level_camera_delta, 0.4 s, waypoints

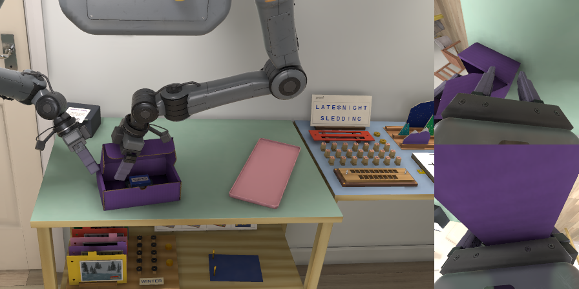R -213 754 1164, -37 92 12, 29 23 -93, 94. L -294 805 1208, 55 81 -20, -27 40 88, 50. Base. Camera 870, 4 50 86, 100 -8 0

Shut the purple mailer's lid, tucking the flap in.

R500494500499499500500 L500501500500500500500 B500500500
